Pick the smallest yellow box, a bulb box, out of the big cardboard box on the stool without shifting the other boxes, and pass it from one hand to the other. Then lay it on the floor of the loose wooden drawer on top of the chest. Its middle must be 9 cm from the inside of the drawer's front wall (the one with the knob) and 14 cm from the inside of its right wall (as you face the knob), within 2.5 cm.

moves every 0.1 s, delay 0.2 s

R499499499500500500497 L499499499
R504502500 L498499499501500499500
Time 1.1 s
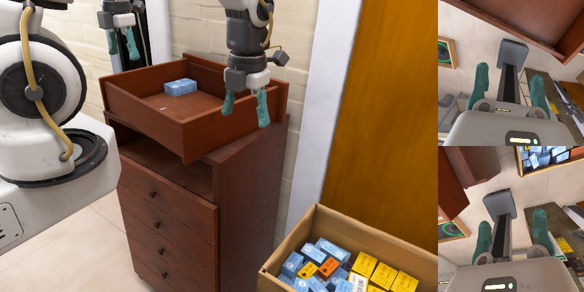C531 R511567387500600500578500437072e465464349 L440551445500600500577500437072e386461401

R512507502500501500491 L498499498
R524513504501503499500 L497500497503500498500
R535519505501504499493 L497500495504500497500
R543523506501504499500 L495499494505500496500
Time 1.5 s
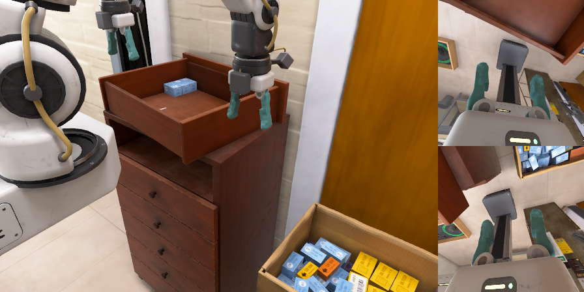C531 R516570388500600500577500436063e469466351 L439551444501600502577500437072e385461400

R546526507501504499493 L494499493506500495500
R548526507502504498500 L493499492507500494500
R548526507502505498493 L493499491508500494500
R548526507501505498500 L493499491507500494500
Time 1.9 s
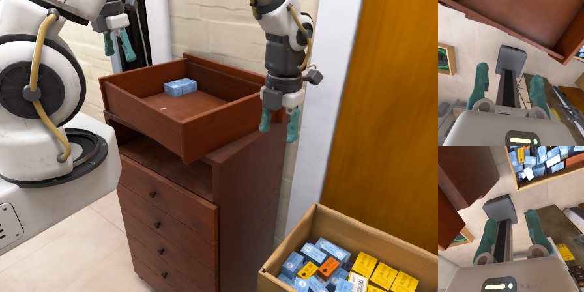C531 R534580391500600501573500432049e484477357 L438551442508599510577500437072e380460395

R548527508501505498494 L493499492507500495500
R547526508501504497500 L494499494506500496500
R545524508502504497500 L495499495505500496500
R536519506502503498500 L496499496503500497500
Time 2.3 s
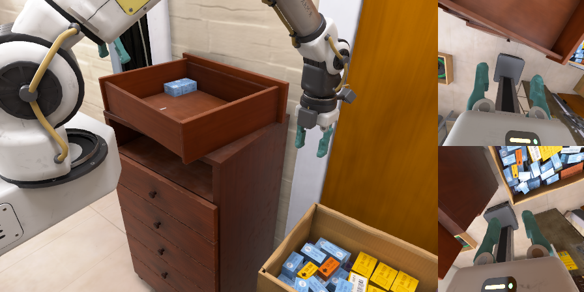C531 R551589393501600502569500427037e494488360 L436551439515597518577500437072e374460390

R526514504501503499500 L496499497502500498500
R515507502 L497499498502500499500
R506502501501501498497
hold
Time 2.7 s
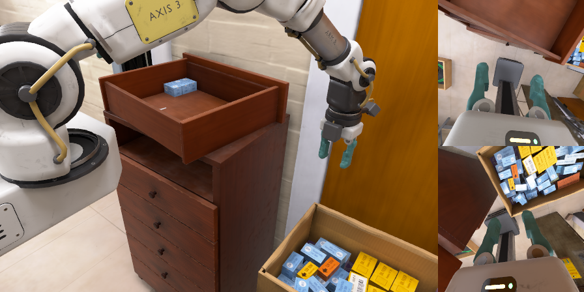C531 R565597395503600503566500425037e503505363 L435551438518596523577500437072e370461386

hold
R499499500500500500500
R499499500
hold
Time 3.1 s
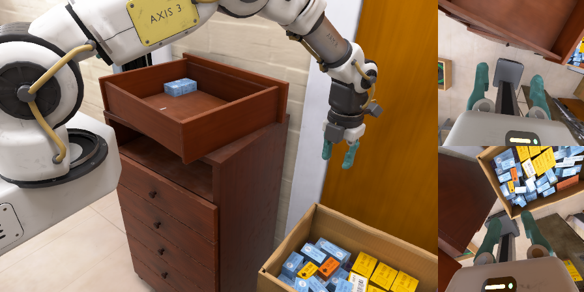C531 R565597395504600504565500424034e503504363 L434551438518595523577501437072e370461386

hold
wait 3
R498498500 L497499499
hold
hold
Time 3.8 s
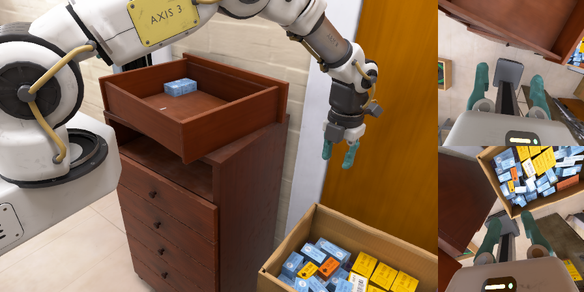C531 R565597395504600503565500424034e503505363 L434551438518596523577501437072e370461386

R498498500
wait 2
R499500499 L499500500
R499504499e500505500 L498504500e500505501
R499509499e500510500 L498509500e500510501
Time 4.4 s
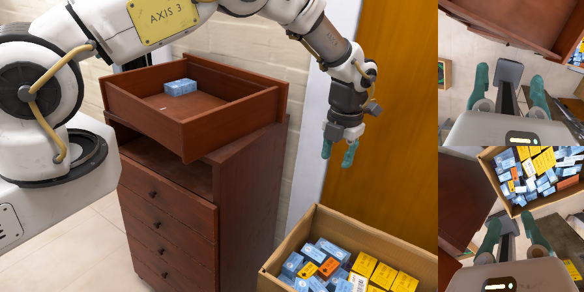C531 R565597395504600503565500424034e503504363 L434551438518596523577501437072e370461386

R498514500e500516500 L498515500e500516500
R499518500e500520500 L499518500e501520500
R499523500e501524500 L499523499e502523501
R499527500e501527500 L499527499e503523503
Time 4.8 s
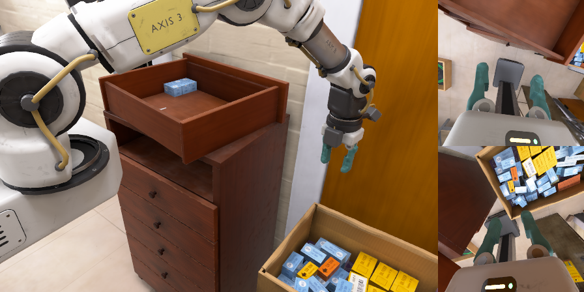C531 R565600395504600503565500424034e503507363 L434554438518596523577501437072e370464386

R499525500e501526500 L499527499e503522503
R499523499e500524500 L499524500e502522502
R499521499e500523500 L498522500e501523500
R498521499e500523500 L498522500e500523500
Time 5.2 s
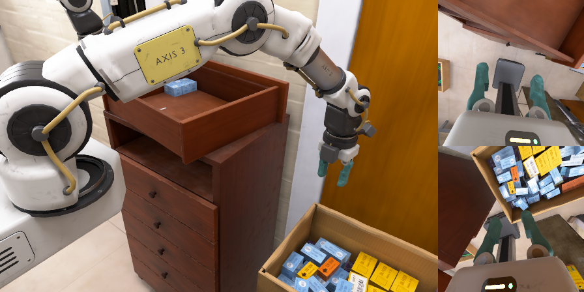C531 R565612395504600503565500424034e503520363 L434566438518595523577501437072e371475387

R498521500e500523501 L498522499e500523500
R499521500e500523501 L499522499e500523501
R499521500e500524501 L499522500e501523501
R499523500e500524500 L499523500e501523501
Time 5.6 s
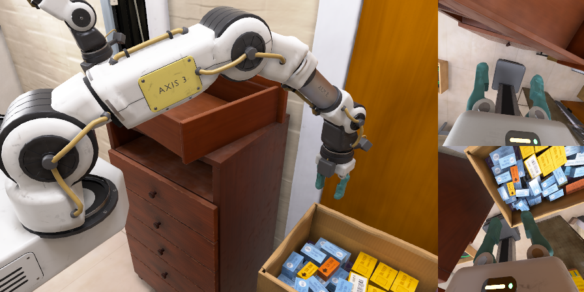C531 R565620395504600503565500424034e503526363 L434574438518595523577501437072e371482387

R499522500e500523500 L498522500e501523500
R499521500e500523500 L498521499e500523500
R499521499e500523500 L499522499e500523500
R499522499e500524500 L499523500e501523501
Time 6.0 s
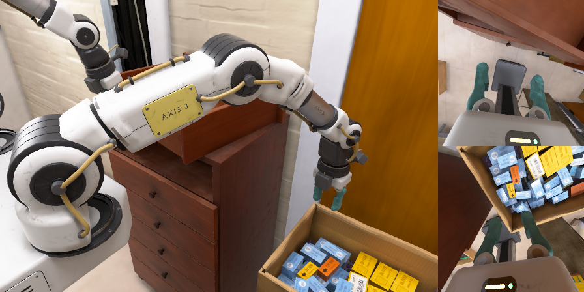C531 R565630395504600503565500424034e503538363 L434584438518596523577501437072e371493387

R499521499e500523500 L499522500e501523501
R499521500e500523500 L499521500e500522500
R499521500e500523500 L499522499e500522500
R499521500e500523500 L498522500e500523500
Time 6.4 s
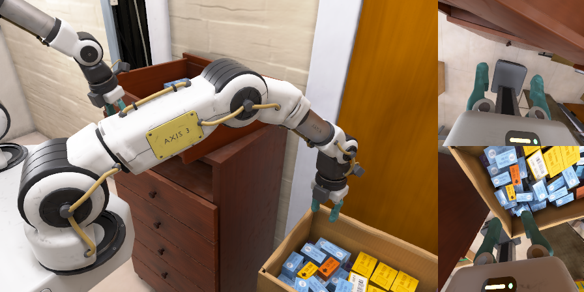C531 R565639395504600503565500424034e503547363 L434593438518596523577501437072e371502387

R499522500e500523500 L498522500e500523501
R499520500e500522500 L499521500e500523500
R499521500e500523500 L499522499e501523500
R499521500e500523500 L499522499e501523500
